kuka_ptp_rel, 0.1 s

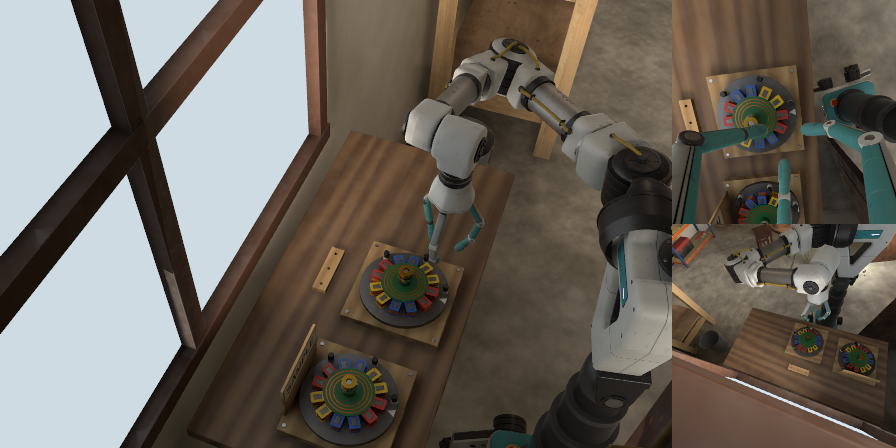R joints 85 57 -69 128 -84 104 119, 347 -179 206, 0 0 -100, -67 74 0, 48, tips 0 -30 199, 27 15 200, -26 16 200. Torso joints 358. Base. Camera 386 757 1386, 12 -63 -77, -98 -18 0

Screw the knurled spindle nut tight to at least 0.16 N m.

PTP_REL {A1 0.08, A2 0.06, A3 -0.23, A4 0.02, A5 -0.05, A6 -0.16, A7 -0.04}
GRIP(48.2)
